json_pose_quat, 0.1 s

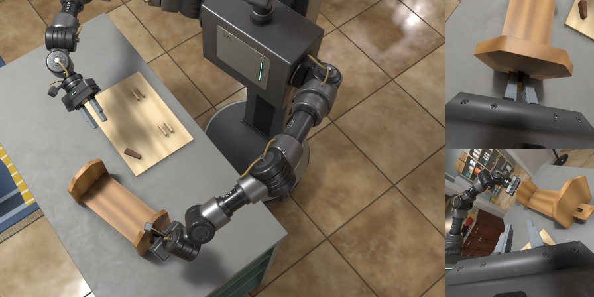R 591 -190 234, 20 91 -37, 71 -40 -58, 30. L 713 153 71, 2 -55 -83, -100 -3 0, 11. Base. Camera 918 568 1544, -34 -28 -90, -65 76 1
{"right": {"position": [0.591, -0.190, 0.234], "rotation": [0.476, -0.782, -0.273, -0.297], "gripper": 0.030}, "left": {"position": [0.713, 0.153, 0.071], "rotation": [0.199, 0.687, -0.667, 0.208], "gripper": 0.011}, "base": [0.000, 0.000, 0.000]}

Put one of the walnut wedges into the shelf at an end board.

{"left": {"position": [0.713, 0.152, 0.065], "gripper": 0.000}}
